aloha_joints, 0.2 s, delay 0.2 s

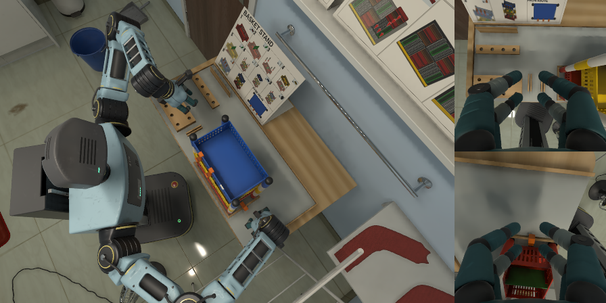R joints 116 45 -118 86 -63 78 6, 527 -222 103, -1 16 -99, -88 -47 -7, 25, tips 19 -21 131, 19 21 131, -19 20 131, -19 -20 131. L joints 141 62 -90 132 -69 107 2, 346 223 290, 42 17 -89, 38 -92 0, 22, tips 18 19 131, 19 -19 131, -19 -19 131, -19 19 131. Torso joints 641. Base. Camera 365 -226 1066, 10 29 -95, 98 -19 4
[2.458, 1.075, -1.579, 2.312, -1.208, 1.871, 0.036, 0.19, 0.018, 0.019, 0.131, 0.019, -0.019, 0.131, -0.019, -0.019, 0.131, -0.019, 0.019, 0.131, 2.023, 0.788, -2.052, 1.508, -1.107, 1.362, 0.110, 0.22, 0.019, -0.021, 0.131, 0.019, 0.021, 0.131, -0.019, 0.020, 0.131, -0.019, -0.020, 0.131, 0.641, 0.000, 0.000, 0.000]

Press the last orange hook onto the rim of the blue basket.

[2.458, 1.076, -1.580, 2.314, -1.209, 1.870, 0.038, 0.20, 0.018, 0.019, 0.131, 0.019, -0.019, 0.131, -0.019, -0.018, 0.131, -0.019, 0.019, 0.131, 1.966, 0.738, -2.099, 1.570, -1.119, 1.259, 0.274, 0.23, 0.019, -0.021, 0.131, 0.019, 0.021, 0.131, -0.019, 0.020, 0.131, -0.019, -0.021, 0.132, 0.642, 0.000, 0.000, 0.000]
